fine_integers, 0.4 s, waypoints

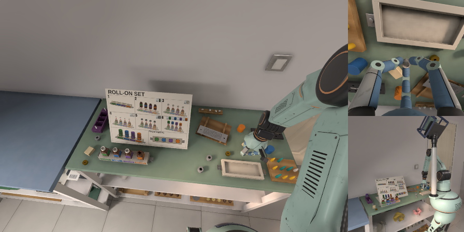R 416 -108 849, -1 1 -100, 39 92 0, 16, tips 0 -16 147, 14 8 147, -14 8 147. Base. Camera 44 218 1562, 62 7 -78, 11 -99 0
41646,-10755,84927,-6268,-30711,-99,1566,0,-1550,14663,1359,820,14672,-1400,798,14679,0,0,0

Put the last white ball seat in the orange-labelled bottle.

40915,-5891,85742,-6268,-30706,-101,38,0,-1179,14495,904,513,14434,-939,522,14433,-1,11,0
